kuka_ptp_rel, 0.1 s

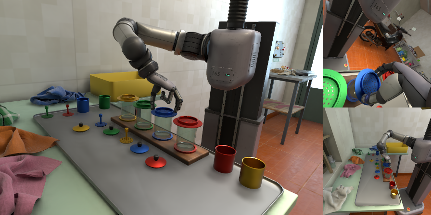R joints 111 56 64 114 -46 -65 -76, 369 -81 121, -2 0 -100, -48 88 1, 59, tips 12 3 105, 20 75 105, 6 74 105, -9 36 47. Torso joints 753. Base. Camera 910 288 327, -78 -55 -30, -59 81 6

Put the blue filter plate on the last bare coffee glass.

PTP_REL {A1 -0.01, A2 -3.19, A3 1.75, A4 -1.13, A5 1.12, A6 0.08, A7 1.58}
GRIP(75.7)
SET_thumb({thumb_x 0.0, thumb_y -2.8, thumb_z 0.0})
SET_index({index_x 0.0, index_y 3.3, index_z 0.0})
SET_middle({middle_x 0.0, middle_y 3.4, middle_z 0.0})
SET_ring({ring_x 0.0, ring_y -0.5, ring_z 2.0})
SET_torso({t1 -1.1})
